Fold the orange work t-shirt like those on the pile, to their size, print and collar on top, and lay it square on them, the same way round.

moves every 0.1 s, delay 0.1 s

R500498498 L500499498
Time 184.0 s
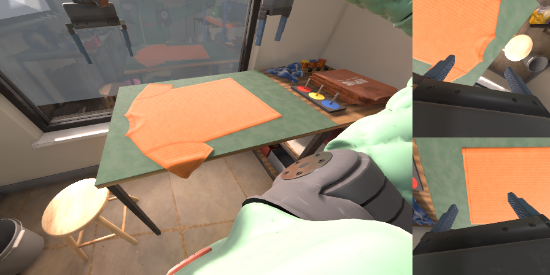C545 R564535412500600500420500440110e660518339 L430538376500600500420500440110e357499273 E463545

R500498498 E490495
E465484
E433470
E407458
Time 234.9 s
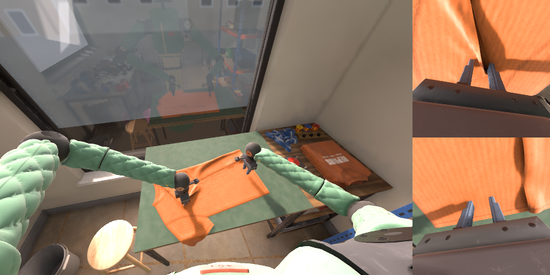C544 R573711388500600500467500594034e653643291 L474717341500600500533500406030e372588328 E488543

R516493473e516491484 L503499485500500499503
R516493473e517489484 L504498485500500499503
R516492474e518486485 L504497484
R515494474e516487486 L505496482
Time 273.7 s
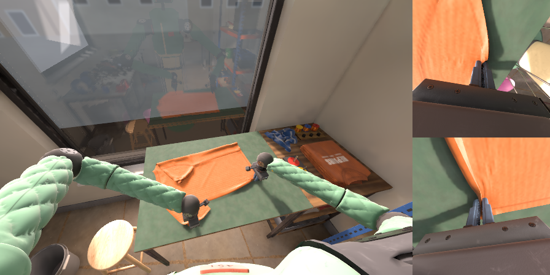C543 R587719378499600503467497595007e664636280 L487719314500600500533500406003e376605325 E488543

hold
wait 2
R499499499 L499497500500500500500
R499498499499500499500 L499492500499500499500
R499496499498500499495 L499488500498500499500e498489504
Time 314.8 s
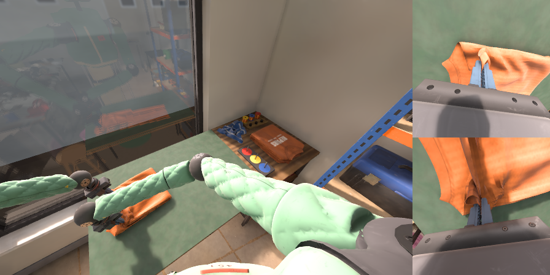C543 R397711311518597515576476561004e505628338 L365711350519597516575475561004e318572255 E488543

hold
R501499499501500499500 L501498499
hold
hold
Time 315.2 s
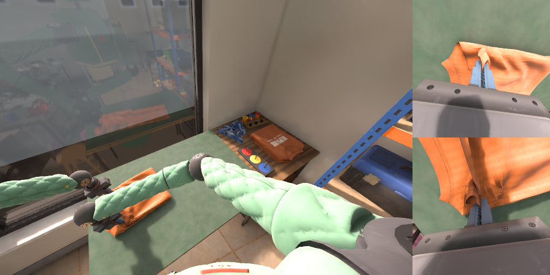C543 R397711311519597516575475561004e504628338 L365711350519597516575476561004e318572255 E488543

hold
hold
hold
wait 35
R499499498 L500499497
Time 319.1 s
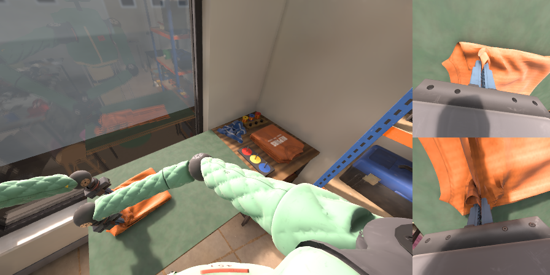C543 R397711311519597516575475561004e504628338 L365711350519597516575475561004e318572255 E488543

R497500496 L497500495
R495502494 L495502494
R494502493 L494502493
R493502493 L493502492
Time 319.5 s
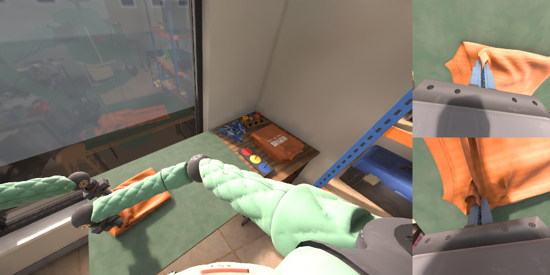C543 R395712310519597516575475561004e502628337 L363712348519597516575475561004e318572253 E488543

R493502493 L493502493
R495502494 L495501494
R496501495500500501510 L496501495500500500510
R497500496499500501508 L497500496499500501508
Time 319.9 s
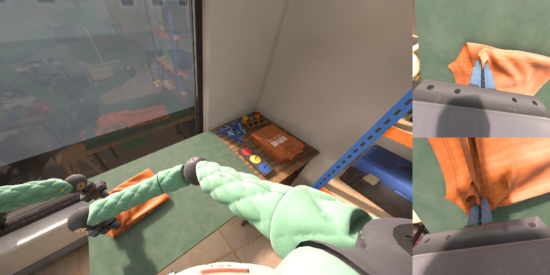C543 R392714307519597516575475561004e500629334 L360713346519597516575475561004e318572251 E488543

R498500496499500501519 L498500496499500501513
R497500496499500501500 L498499496499500501500
R496500496499500502521 L496499495499500502522
R496499495 L496499495499500502500
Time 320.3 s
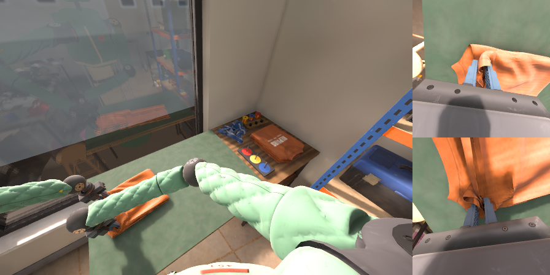C543 R390714306518597514576477561014e499629333 L358714345518597514576477561029e317572250 E488543

R496499495499500502532 L496500494499500502512
R496499494 L496500494
R496500495499500501500 L497499495499500501500
L498499496
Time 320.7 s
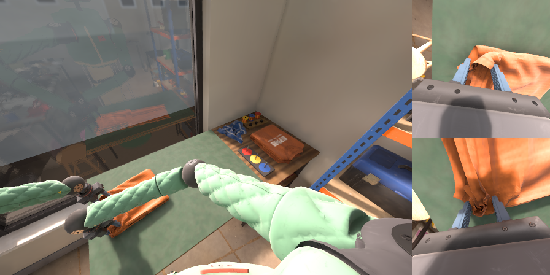C543 R388715304516598513576480562046e498630332 L356715343516598513576479561046e317572250 E488543

L500498498
R502498499 L500498500
R503499498 L500498501
R503499497 L499499502
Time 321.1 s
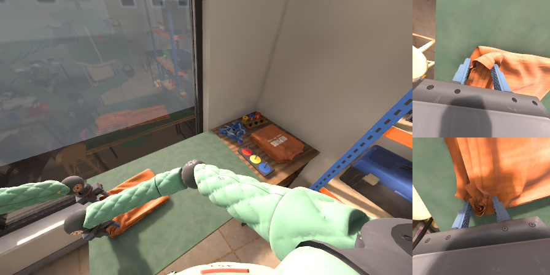C543 R388715304515598512576480562046e498630331 L356715343515598513576480562046e317572249 E488543

R503500496 L499500502e503502511
R504501495 L499501503
R504502495 L499502503
R504503496 L499503502
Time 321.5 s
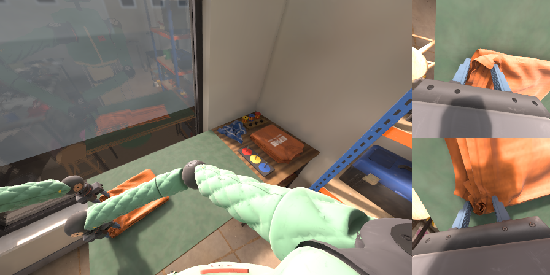C543 R389716302515598512576480562046e498631331 L354716344516598513576480561046e317572251 E488543

R503504497 L499504502
R503505498 L500504501
R502505498 L501504500
R502504498 L500503499
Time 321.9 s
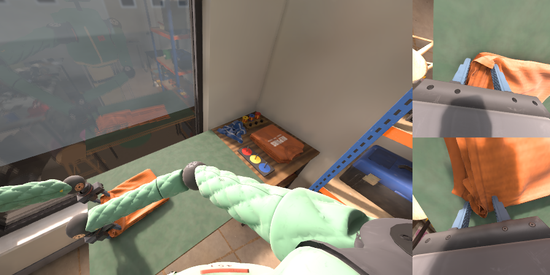C543 R389718301515598512576480562046e498632330 L354718345516598513576480561046e318573253 E488543

R502504499 L500503499
R502504499
hold
hold
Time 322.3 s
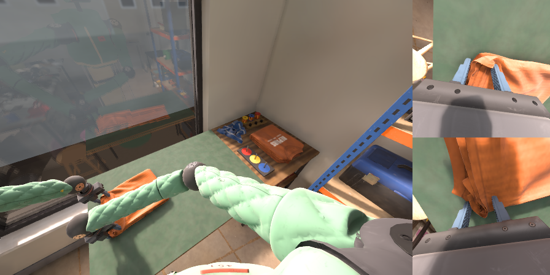C543 R388718302514598513576481562046e497632331 L353718346515598512576480561046e317574254 E488543

R502504499500500498495 L502503500501500499494
R503503500501500497490 L503502501502500498490
R503503500502500497500 L504502502503500497500
R504504501502500497490 L504502502503500496493
R504503501502500497493 L505502503504500496500
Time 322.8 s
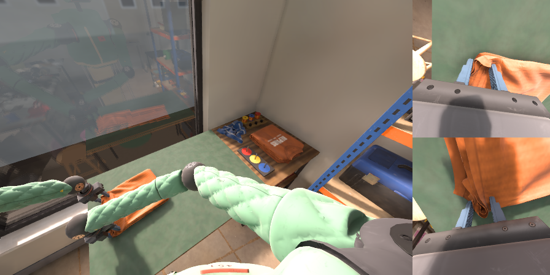C543 R389718302516598514576479561036e497632330 L353718346517598514576478561036e317574254 E488543

R505503502502500496490 L506502503505500496493
R505502502502500497500 L507502504504500496500
R506502502501500499494 L506501502502500498495
R506502503 L506501502
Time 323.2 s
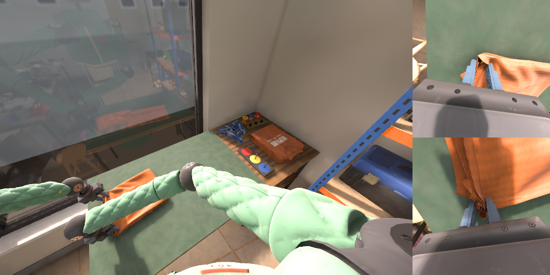C543 R389718303520597516575474561023e495631330 L355718347522596518575472560023e317575252 E488543

R506501503500500499494 L505500502501500500493
R505500502 L505500502
R505501501500500500495 L505499501500500499496
R505500502 L505498501
